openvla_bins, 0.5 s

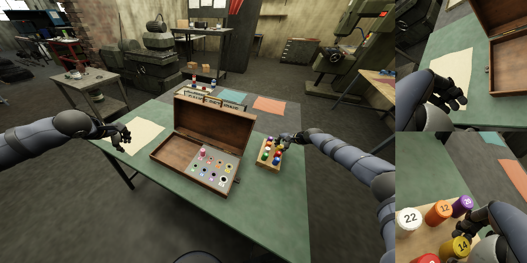R 493 97 793, 0 75 67, -9 -66 74, 25, tips 15 25 124, 24 66 126, 6 65 125, -10 41 66, -21 39 59. L -301 56 545, 0 74 67, 0 67 -74, 34, tips 15 -22 124, 21 -72 125, 4 -71 125, -13 -73 122, -28 -74 109. Base. Head 0 42. Camera 681, 0 -74 -67

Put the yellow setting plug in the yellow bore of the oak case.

127 122 123 128 128 128 22 129 137 125 127 125 126 128 125 126 128 128 125 129 128 125 128 128 128 128 128 128 91 128 128 128 128 128 128 128 128 128 128 128 128 128 128 128 128 128 128 128 128
